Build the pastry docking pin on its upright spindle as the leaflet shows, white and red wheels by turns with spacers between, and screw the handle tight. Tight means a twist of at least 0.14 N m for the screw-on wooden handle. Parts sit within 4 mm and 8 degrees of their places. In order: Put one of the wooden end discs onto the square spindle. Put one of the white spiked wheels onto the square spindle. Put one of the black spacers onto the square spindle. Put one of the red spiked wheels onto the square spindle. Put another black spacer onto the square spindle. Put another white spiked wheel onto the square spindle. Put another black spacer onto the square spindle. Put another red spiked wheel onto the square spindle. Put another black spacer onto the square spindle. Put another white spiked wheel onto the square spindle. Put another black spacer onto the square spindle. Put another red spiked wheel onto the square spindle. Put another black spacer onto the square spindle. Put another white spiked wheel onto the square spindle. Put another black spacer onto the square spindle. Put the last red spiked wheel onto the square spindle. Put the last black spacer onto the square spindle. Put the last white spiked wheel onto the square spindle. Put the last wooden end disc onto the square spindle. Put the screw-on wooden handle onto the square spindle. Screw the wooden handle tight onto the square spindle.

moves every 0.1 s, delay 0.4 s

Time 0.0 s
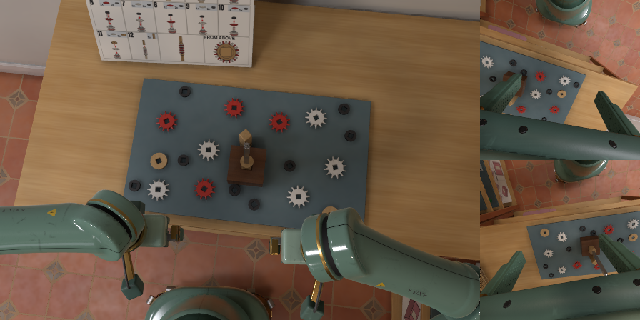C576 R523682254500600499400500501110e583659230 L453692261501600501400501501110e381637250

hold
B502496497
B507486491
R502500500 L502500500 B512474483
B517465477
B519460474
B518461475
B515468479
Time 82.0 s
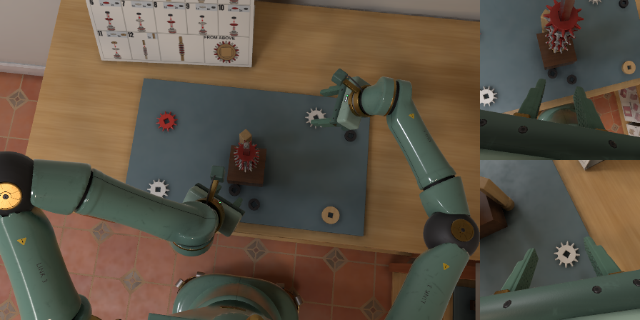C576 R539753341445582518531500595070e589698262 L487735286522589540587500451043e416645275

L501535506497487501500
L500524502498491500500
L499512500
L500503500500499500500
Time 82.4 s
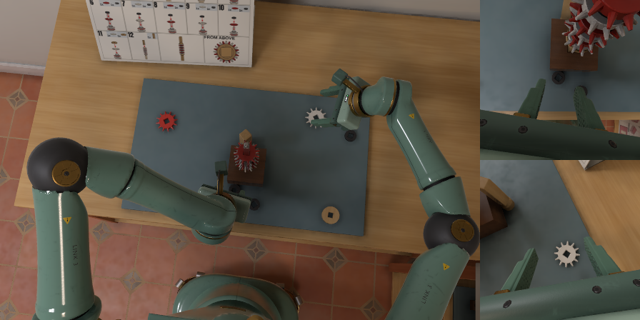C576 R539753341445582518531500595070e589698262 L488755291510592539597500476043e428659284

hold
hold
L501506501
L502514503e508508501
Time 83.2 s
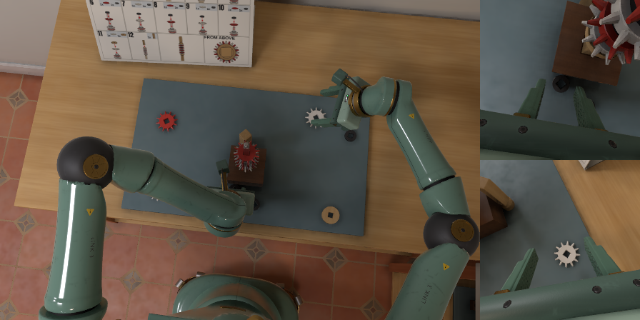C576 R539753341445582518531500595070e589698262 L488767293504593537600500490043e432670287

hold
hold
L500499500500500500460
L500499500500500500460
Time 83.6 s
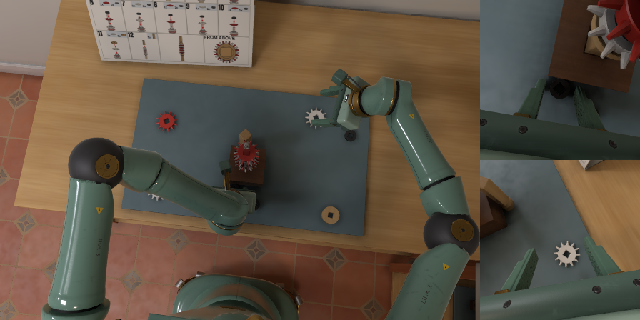C576 R539753341445582518531500595070e589698262 L489773295503593537600500490043e435674288

L500499499500500500465
hold
hold
hold
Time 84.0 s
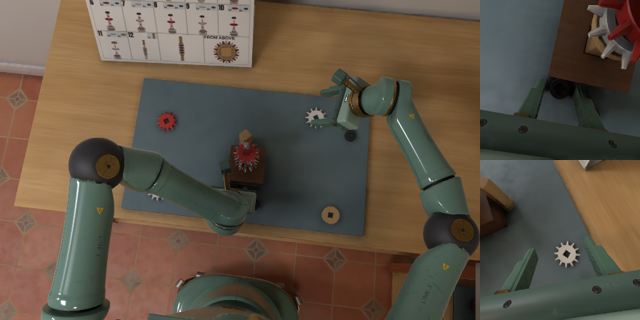C576 R539753341445582518531500595070e589698262 L489773295504593537599500490035e435674288

R500506500 L500490498500503500500
R500513500 L500479497500507500500
R500520500 L500466496500512500500
R500524499500499500500 L500456495500515500500
R499522499 L500450496500517500500e477461487
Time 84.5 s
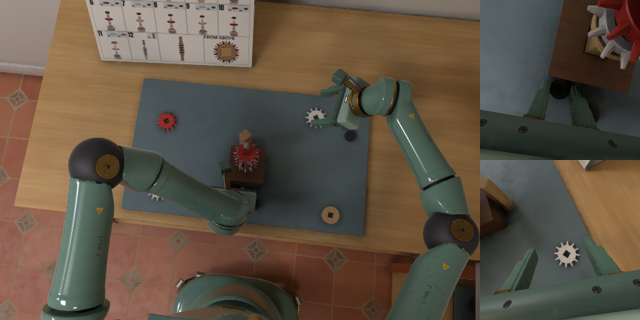C576 R539753341445582518531500595070e589698262 L489773295504593537600500490029e435674288

R500516499 L500450499500518500500e476462484
R500508500 L500450504500518500500e472467483
L500450507499518500500e470473483
L500451511499518500500e470479484
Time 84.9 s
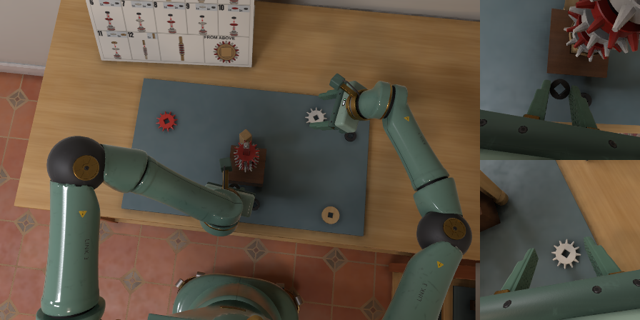C576 R539761341445582517530500595070e587703262 L489759293510593536597500474029e429663285

R500499499 L500451515500518499500e472485485
L499451517500517499500
L500452517500517500500
L503457517500518500500
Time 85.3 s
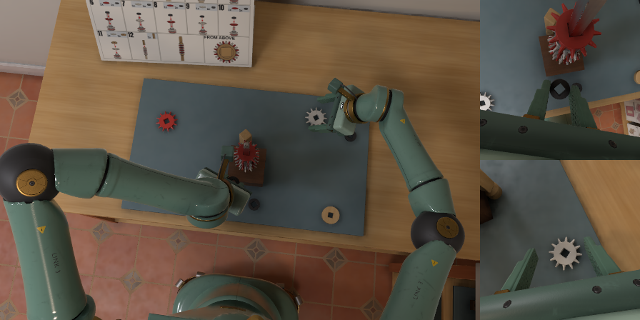C576 R539766341445582517530500595070e586705263 L489738294519593532586500449029e417649278

L507465517500517500500
L515480516500514500500
L521495513501511500500
L517506508501507500500
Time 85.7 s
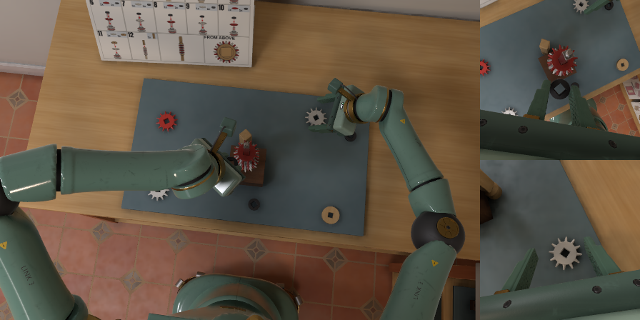C576 R539766341445582517530500595070e586705263 L489717301527593526570500429029e407644272

L508511504
L502511501500501500500
L500509499
L500506499
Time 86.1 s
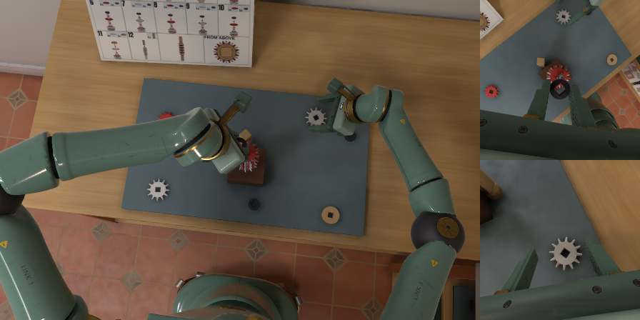C576 R539766341445582517530500595070e586705263 L494707308531593520554500416029e409645274

hold
hold
hold
hold
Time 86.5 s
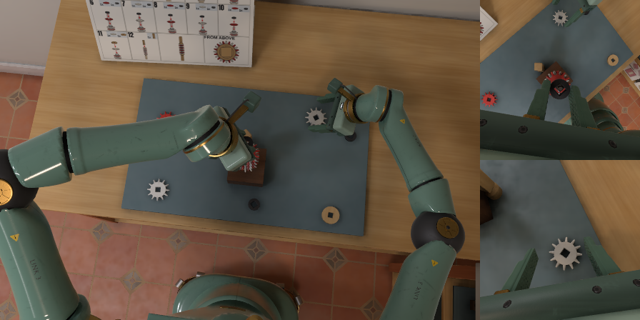C576 R539766341445582517530500595070e586705263 L496712309532593519551500414029e411647276

hold
L500501499
L500503499
L500505499
L500505500
L500504500
L500504500
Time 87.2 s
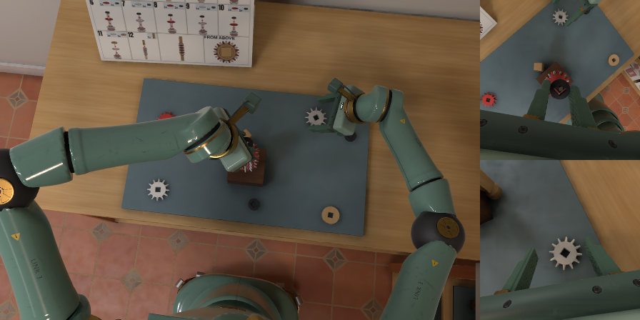C576 R539766341445582517530500595070e586705263 L496713309532593519551500414029e411648276

L500502499
hold
hold
R500507501500501500500 L500507499
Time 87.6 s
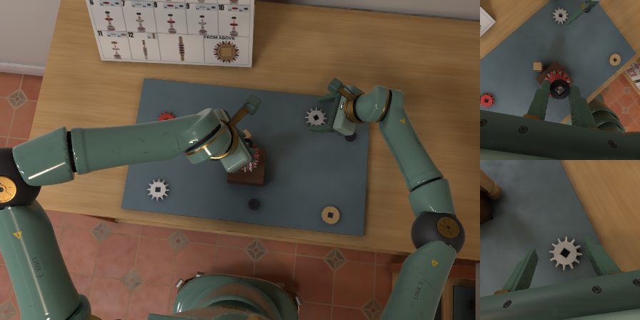C576 R539766341445582517530500595070e586705263 L496715309532593519551500414029e412649277

R500514503 L500516499
R500516503 L500522500
R500513501 L500523500
R500508499 L500519499e501505503
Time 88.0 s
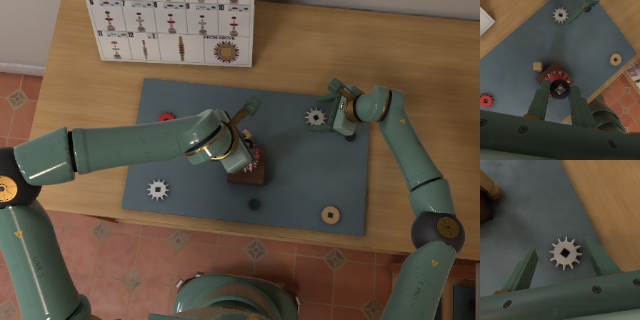C576 R539766341445582517530500595070e586705263 L497716309532593519551500414029e412649277

L499512498
L499505499
R500499500
L500500499
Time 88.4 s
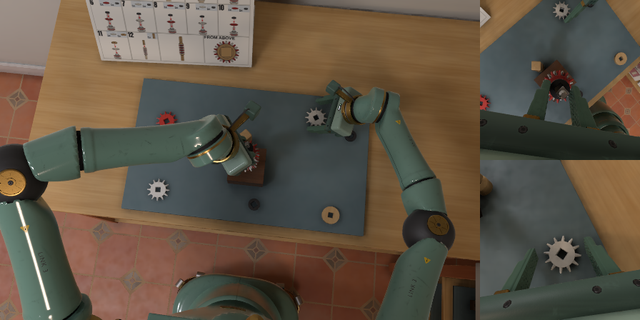C576 R539772342445582518531500595070e583708263 L497724309532593519551500414029e413653279

R500499500500500500460
R500499499500500500460
R500499499500500500460
R500500499500500500460
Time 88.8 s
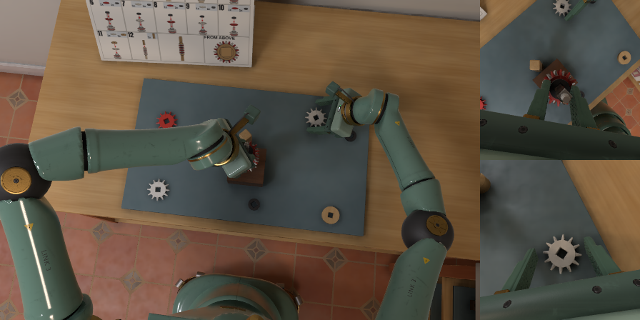C576 R539773342445582518531500595070e583709263 L496728309532593519551500414029e413653280

L500499500500500499514
hold
hold
L500500499
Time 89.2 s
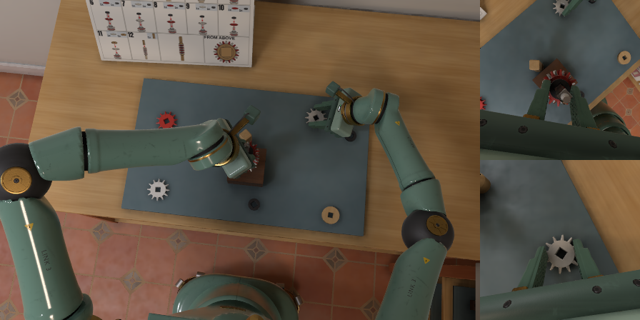C576 R539773342445582518531500595040e583709263 L497728309532593519551500414029e413653280

hold
hold
hold
hold
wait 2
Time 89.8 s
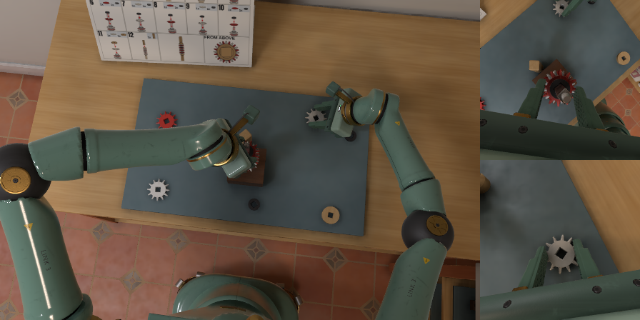C576 R539773342445582518531500595039e583709263 L497728309533593519551500414043e413654280

hold
R498490499500501500500 L493495496
R496478497 L484491493
R490465490500504500500 L471490495501498499500
R483459482500507500500 L461496501502495498527
R479456477500509500500 L461507513502493497500
R477457476500509500500 L464518524502491497500
R476458476500509501500 L466524529502490497500
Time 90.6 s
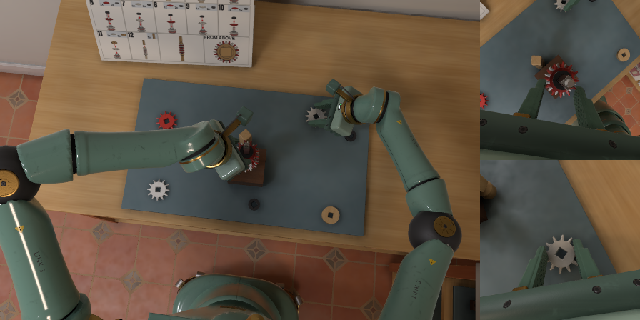C576 R538767341446582519533500594039e585707263 L492725307533592519551500414043e409652278

R476457475500509501500 L467524530503490496500
R476456475500510501500e507472494 L466523530504490496500e476526496
R476456475499510500500 L466523530504490496500
R476457475499509500500 L466524530504490496500
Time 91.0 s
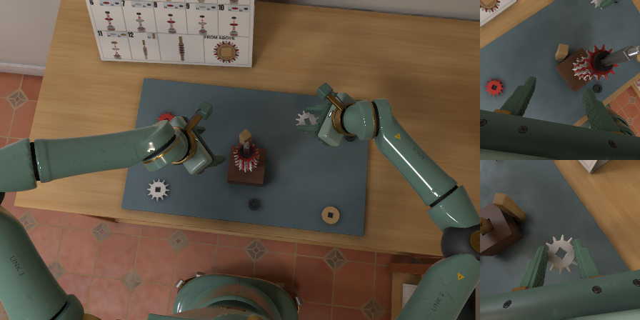C576 R530748331449582526545499589039e596697257 L475730314534590526561500421070e394655274

R476457475500509501500 L466524530504490497500e481528495
R476457475500510501500 L466523530504490497500e483528495
R475457476500510500500 L468521529504490497500
R472463481500509500500 L474516523504492498500
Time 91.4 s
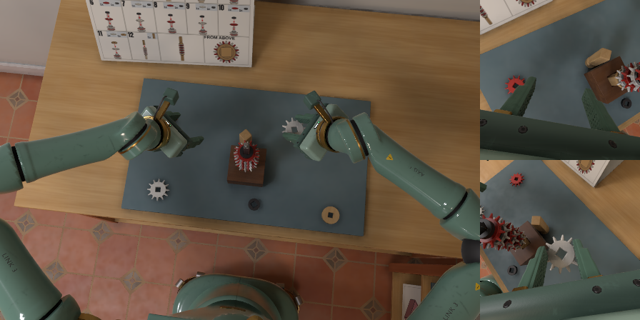C576 R520730320454582533558500582039e600685254 L460741327535587536572500430070e384666273

R468472486500509500500 L482511515503494499500
R467484494500508500500 L491506508
R468495500500506500500
R478505503500504501500
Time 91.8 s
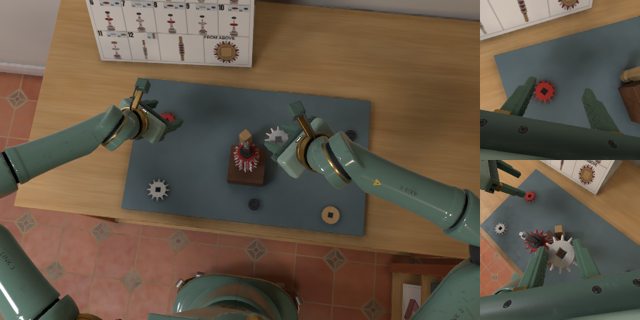C576 R510712310458582540569500572039e598674255 L446750339533583545581500441070e377677271

R490511502
R497512500
R499511499
hold
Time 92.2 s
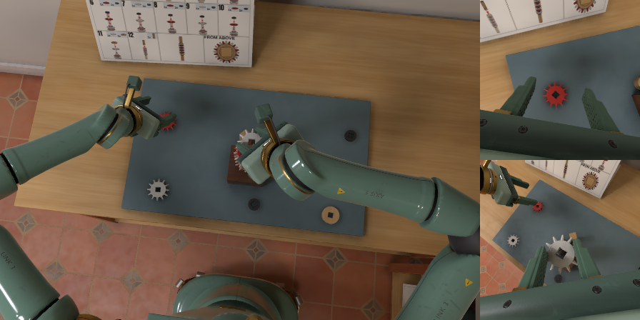C576 R496707308463582544576500565039e586667261 L442753342532582547583500444070e376679270

R500502499
hold
hold
hold
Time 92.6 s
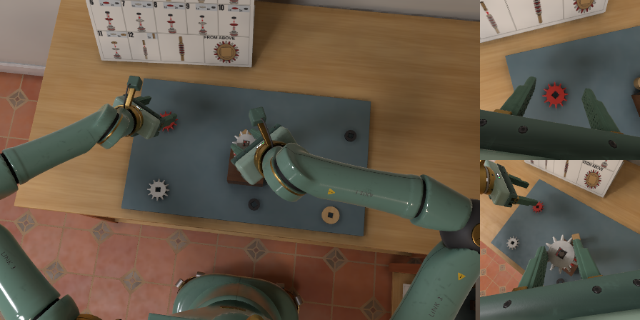C576 R495712308463582544577500564039e584669263 L443753342532582548583500444070e376679270

R501501500
R501503499
R501504499
R500504499
R500504500
R500504500
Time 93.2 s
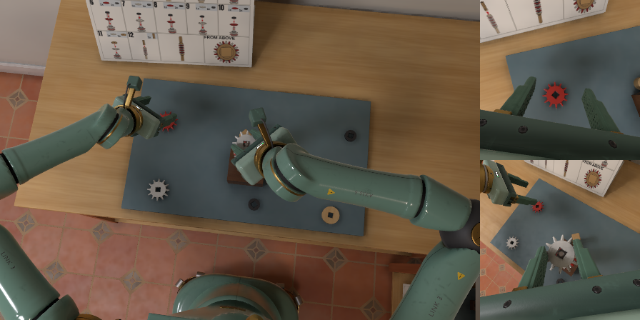C576 R495713308463582544577500564039e584669263 L443753342532582548583500444070e376679270

hold
R500501499
hold
hold
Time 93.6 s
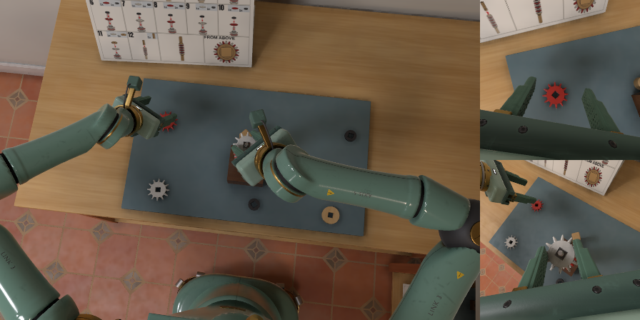C576 R495715308463582544577500564039e585671263 L443753342532582548583500444070e376679270

R500506499
R500513499
R500518500
R500519500
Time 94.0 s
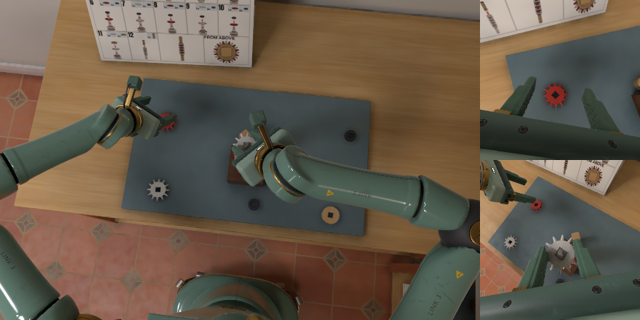C576 R495716308463582544577500564039e585671263 L443753342532582548583500444070e376679270

R500515499
R500510499
R500505499
R500502499500500499531
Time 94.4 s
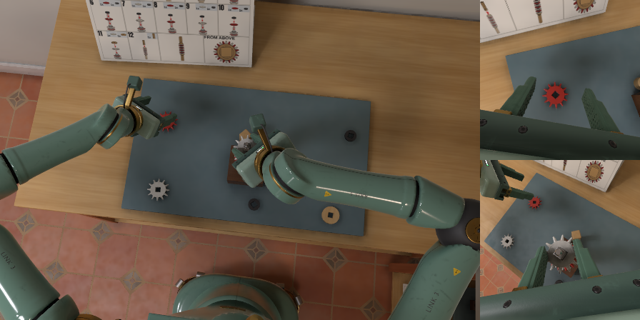C576 R495722308463582544577500564039e585674264 L443753342532582548583500444070e376679270

hold
hold
hold
hold
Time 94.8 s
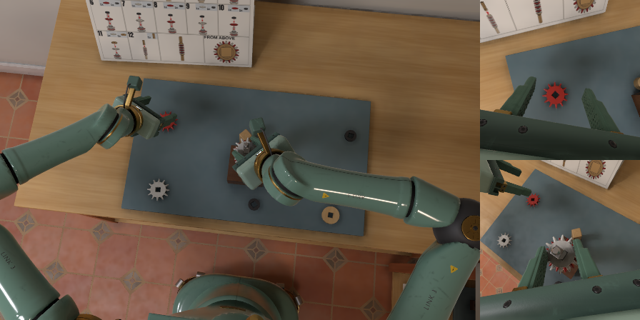C576 R495726308463582544577500564039e585677264 L443753342532582548583500444070e376679270

hold
R504495494
R509490487
R514486476500498500500e518489486
R514486468500496500473e521489483
R507497467500491500500e519498486
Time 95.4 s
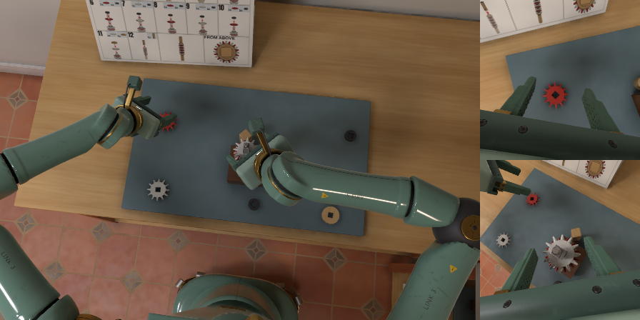C576 R495726308464582544577500564070e585677264 L443753342532582548583500444070e376679270

R499513472499487500500
R496530481499484500500
R497540487500483500500
R498545489500483500500
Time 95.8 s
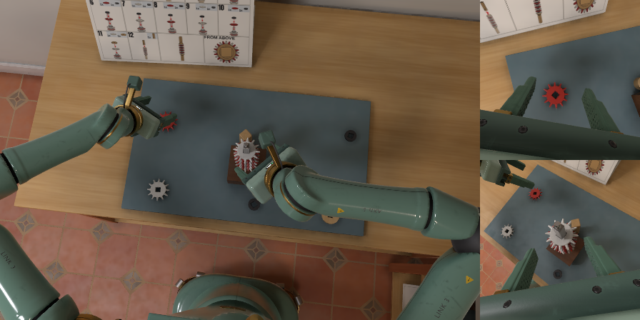C576 R500721299462582543575500566063e592673259 L443753342532582548583500444070e376679270

R498545490500483499500
R498545490500483499500
R498545489500484500500e500522499
R499544490500484500500
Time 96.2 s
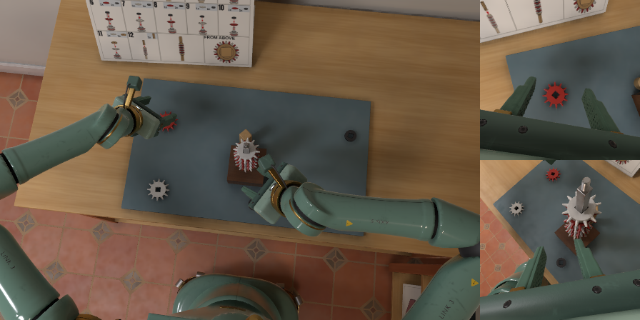C576 R500731290454582534559500581043e596680257 L442753342532582548583500444070e376679270

R499541490500484500500
R499532493499488500500
R499522496499492500500
R500511498500496500500
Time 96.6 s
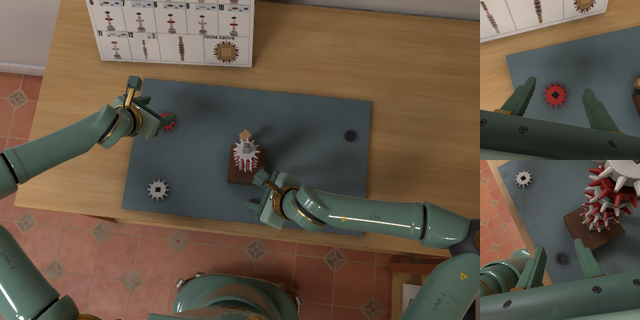C576 R499751286447582521537500593043e597692257 L443753342532582548583500444070e376679270

hold
hold
hold
R501506500
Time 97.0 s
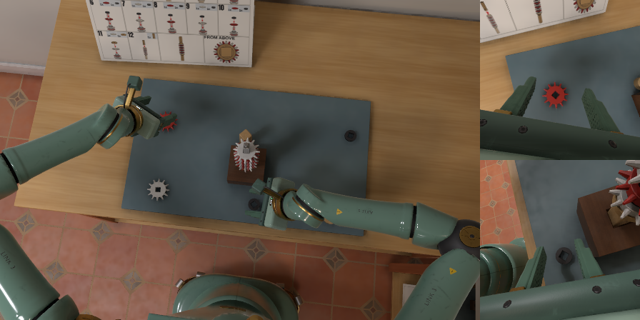C576 R498765283444582511519500598043e595698258 L443753342532582548583500444070e376679270

R502514500
R502516500
R501514500
R500508500
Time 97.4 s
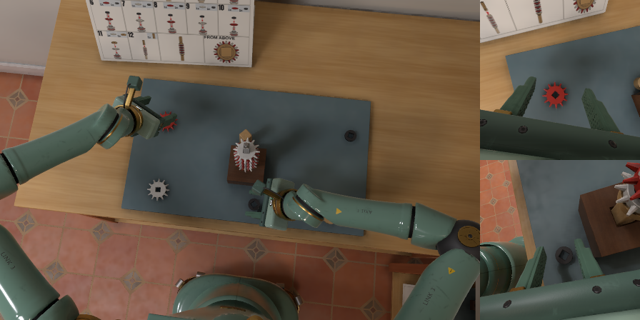C576 R498766283444582510518500598043e595699257 L443753342532582548583500444070e376679270

hold
hold
R500499500500500500460
R500499500500500500460
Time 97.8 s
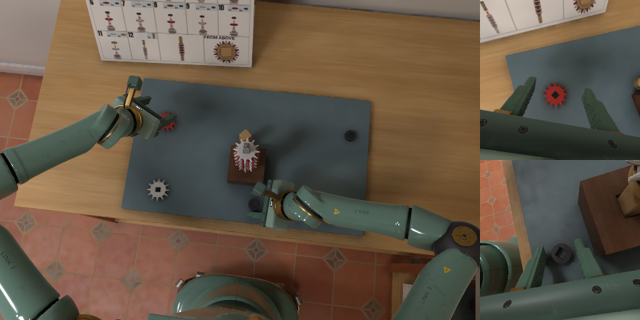C576 R499773283444582510518500598043e595702257 L443753342532582548583500444070e376679270

R500499499500500500465
R500500499
hold
hold
hold
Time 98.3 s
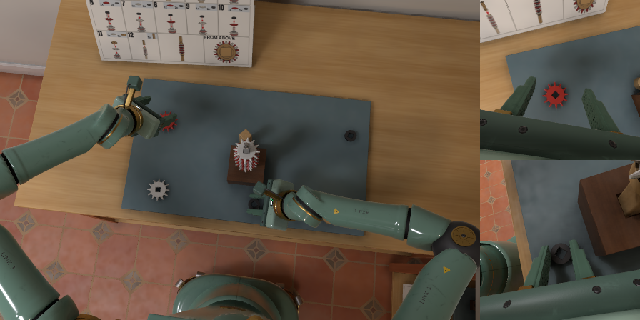C576 R499773283444582510518500598030e595703257 L443753342532582548583500444070e376679270

R500490500500503500500 L500505499
R500479501500506500500 L500512499
R500465501500509500500e504482500 L500520499
R500455501500512500500e507476499 L501524500
R501450501500514500500e505475499 L501522499
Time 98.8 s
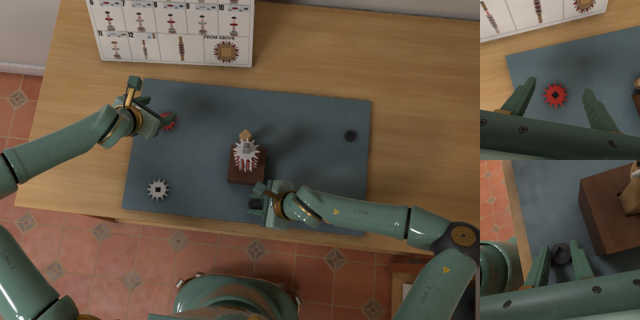C576 R499773283444582511519500598029e595703257 L443753342532582548583500444070e376679270

R500448502500514500500e503474500 L500515499
R500448503500514500500e500472501 L500508499
R499448505500515500500e497471502 L500502499
R498449509500515501500e493470503
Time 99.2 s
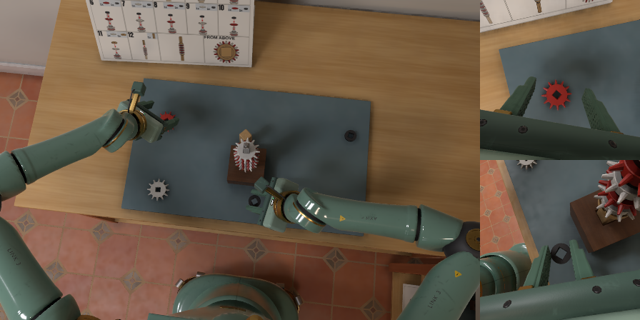C576 R499757284446582519534500594029e597696257 L443762342532582547583500444070e378683272

R497450514501515501500
R496452519500515500500
R495454523500515500500 L500499500500500499500
R494458526500514500500
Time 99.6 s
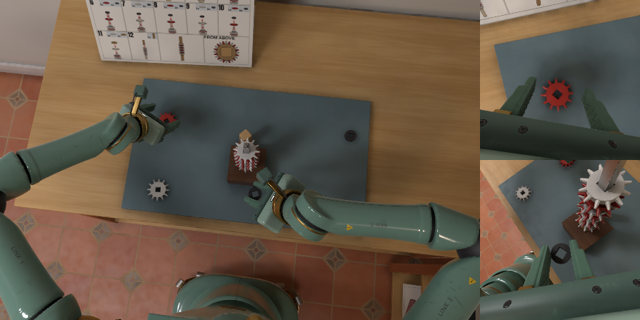C576 R499735286452582530553500584029e597684257 L443765342532582548583500444070e378686272

R494465529501513500500
R495480530501512500500
R496494528501510500500
R498505519501506500500
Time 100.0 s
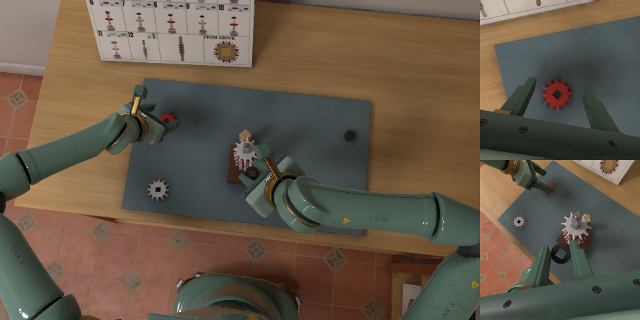C576 R497715294459582540571500571029e592672259 L443765342532582547583500444070e378686272

R499510508
R500511502
R501510500
R500506499
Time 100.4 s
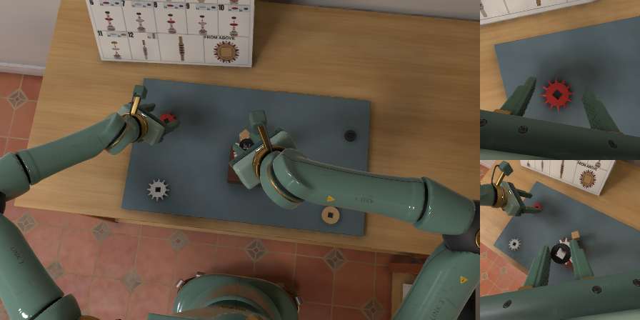C576 R495708307467582546581500558029e584666262 L443765342532582547583500444070e378686272

R500502499
hold
hold
hold
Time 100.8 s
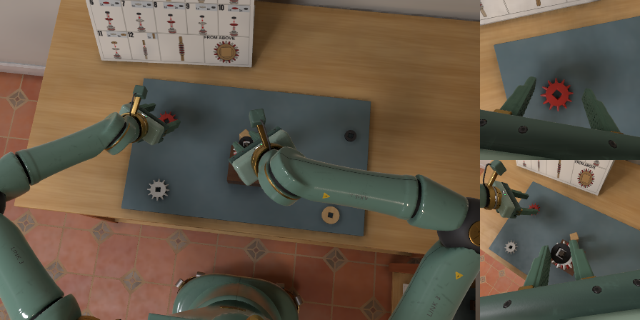C576 R495713308467582547582500558029e583668263 L443765342532582547583500444070e378686272

R500501499
R501503499
R501505499
R500505499
R500505499
R500504500
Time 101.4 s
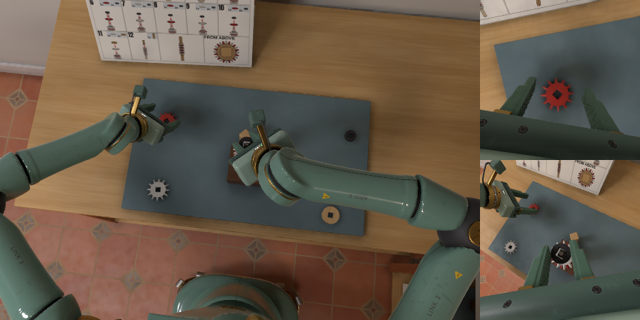C576 R495713308467582547582500558029e583669263 L443765342532582547583500444070e378686272

hold
hold
R500500499
hold
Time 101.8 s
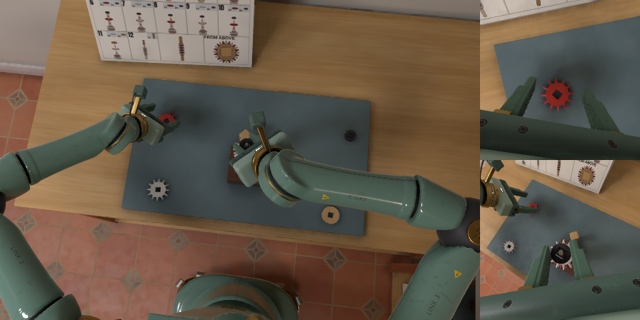C576 R495715308467582547582500558029e583670264 L443765342532582547583500444070e378686272

R500501499 L500501500
R500505499 L500506500
R500510499 L500512499
R500513500 L500515499
R500514500 L500513499
R500512499 L500507499
